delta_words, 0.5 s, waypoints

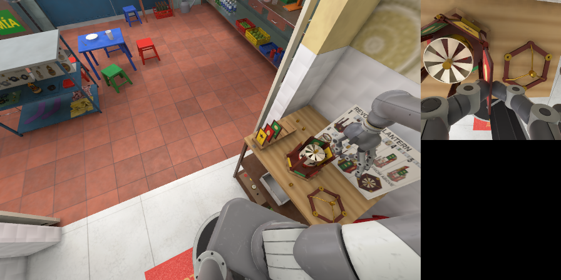R 584 663 325, 5 99 -10, 48 -11 -87, 0, tips 0 -13 175, 30 95 177, 0 8 178, -30 99 175. Base. Camera 924, 0 86 51, 100 1 0

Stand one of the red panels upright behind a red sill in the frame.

R down 70 near 1 tipaway 0t500508497i500500500m500487495r500500500
